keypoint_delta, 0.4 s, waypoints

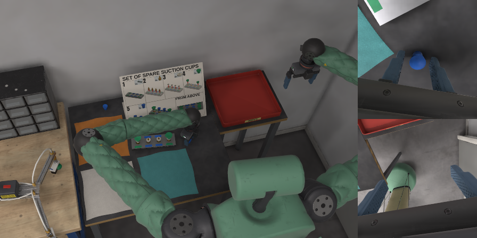R 570 1333 1117, 0 100 0, 96 0 26, 110. L 115 1730 1060, 0 100 0, 50 -1 86, 43. Base. Camera 2602, 3 82 57, 100 -4 0

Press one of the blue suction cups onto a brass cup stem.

R500500500500500500500500500 L500501500480500466520499535 B500500500
